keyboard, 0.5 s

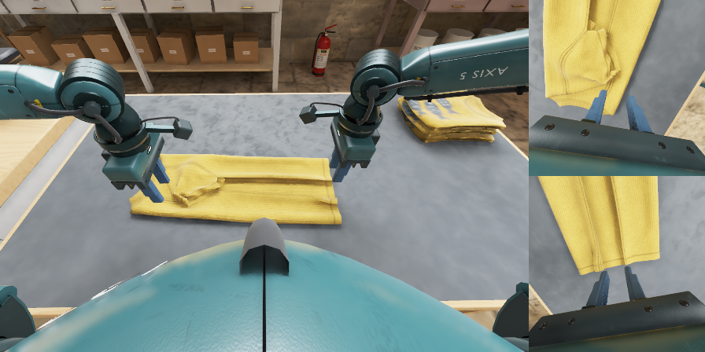R 159 364 302, 0 100 1, 2 -1 100, 28. L -210 354 248, 0 100 0, 2 0 -100, 36. Base. Head 0 52. Camera 1281, 0 79 62, 100 0 0

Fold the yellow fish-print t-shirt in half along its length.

R> w14 k1 e12 j1 z7 L> d31 r4 s4 i2 q8
